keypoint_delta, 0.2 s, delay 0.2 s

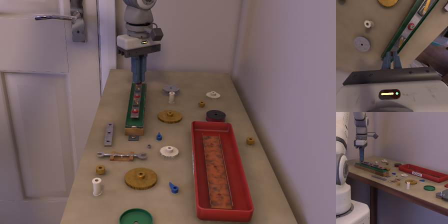R -63 385 930, 0 100 0, -78 0 -62, 7. Base. Camera 444, 2 47 89, 100 -5 0

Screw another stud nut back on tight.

R500500500494500497506500504 B500500500
